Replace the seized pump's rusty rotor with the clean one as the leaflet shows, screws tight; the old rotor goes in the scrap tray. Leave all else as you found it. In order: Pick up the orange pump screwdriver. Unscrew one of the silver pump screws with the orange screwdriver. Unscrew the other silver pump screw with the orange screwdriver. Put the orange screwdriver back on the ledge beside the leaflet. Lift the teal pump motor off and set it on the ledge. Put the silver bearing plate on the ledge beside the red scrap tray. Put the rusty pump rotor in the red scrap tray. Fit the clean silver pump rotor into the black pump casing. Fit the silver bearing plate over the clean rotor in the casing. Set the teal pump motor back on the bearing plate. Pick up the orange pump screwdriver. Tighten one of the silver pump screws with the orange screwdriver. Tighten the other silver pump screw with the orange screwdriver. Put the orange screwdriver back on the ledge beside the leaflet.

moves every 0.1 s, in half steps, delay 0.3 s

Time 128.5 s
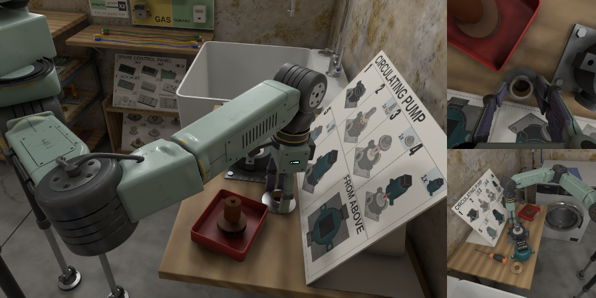C537 R532623375500600500488500599054e462574319

hold
hold
hold
hold
hold
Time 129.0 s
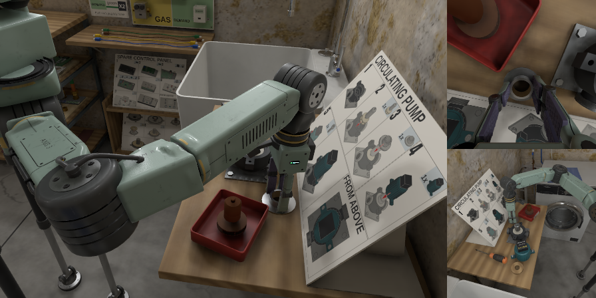C537 R532623375500600500488500599040e462574319

hold
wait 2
R500492500
R499480504
R497452520500502500500
R493428541500504500500
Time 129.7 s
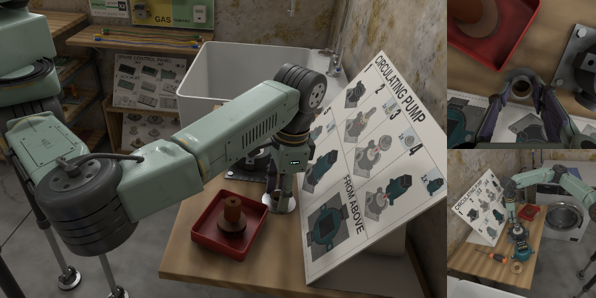C537 R532622375500600500488500599040e462574319

R491416562498508499500
R487418574499512502500
R478420572499518502500
R466424565500522500500
R455444569501524498500
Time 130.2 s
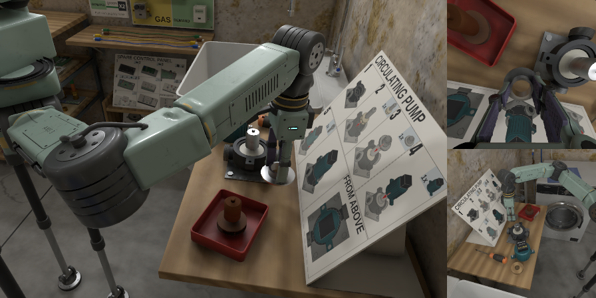C537 R530606387500600500493500600040e466564326

R450468575502522501500
R461496561502516501500
R476512540502508501500
R488512518
R497506508500502500500
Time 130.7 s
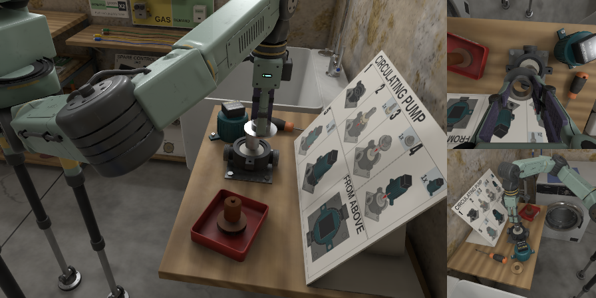C537 R520594404500600500512500599040e469555333

hold
hold
hold
hold
hold
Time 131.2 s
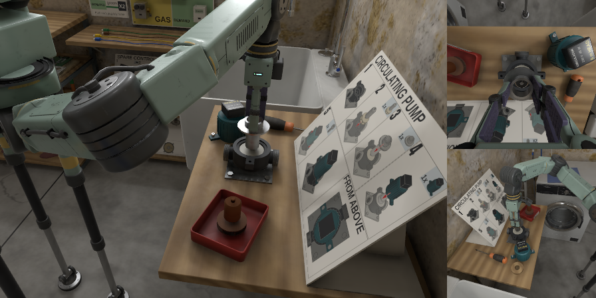C537 R519596407500600500514500599040e469555334

R500502500
R500508500
R500520500
R500532500
R500540500502500501500
R500540500
R500540500
R500536500
